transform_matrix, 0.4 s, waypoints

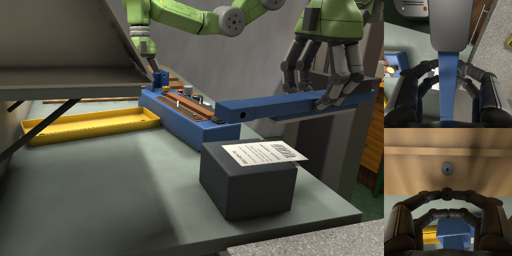R 512 -218 41, 3 17 -98, -98 19 0, 16, tips 19 -17 131, 18 15 130, -18 7 127, -18 -6 127. L 483 395 160, 0 0 -100, 1 100 0, 29, tips 18 22 146, 18 -23 146, -18 -23 146, -18 22 146. Base. Camera 926 731 292, -50 -79 -35, -85 52 5
right matrix: -0.187 -0.982 0.034 0.512 -0.967 0.190 0.172 -0.218 -0.175 -0.001 -0.985 0.041; gripper: 0.016; thumb: 0.019 -0.017 0.131; index: 0.018 0.015 0.130; middle: -0.018 0.007 0.127; ring: -0.018 -0.006 0.127
left matrix: -1.000 0.008 0.001 0.483 0.008 1.000 -0.001 0.395 -0.001 -0.001 -1.000 0.160; gripper: 0.029; thumb: 0.018 0.022 0.146; index: 0.018 -0.023 0.146; middle: -0.018 -0.023 0.146; ring: -0.018 0.022 0.146
base: 0.000 0.000 0.000

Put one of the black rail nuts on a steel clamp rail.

right matrix: 0.132 -0.991 -0.023 0.516 -0.975 -0.134 0.175 -0.173 -0.177 -0.001 -0.984 0.122; gripper: 0.001; thumb: 0.019 -0.010 0.127; index: 0.018 0.005 0.125; middle: -0.018 0.005 0.126; ring: -0.018 -0.004 0.125
left matrix: -1.000 0.007 0.001 0.483 0.007 1.000 -0.001 0.395 -0.001 -0.001 -1.000 0.161; gripper: 0.014; thumb: 0.018 -0.011 0.129; index: 0.019 0.023 0.118; middle: -0.017 0.023 0.118; ring: -0.017 -0.024 0.118
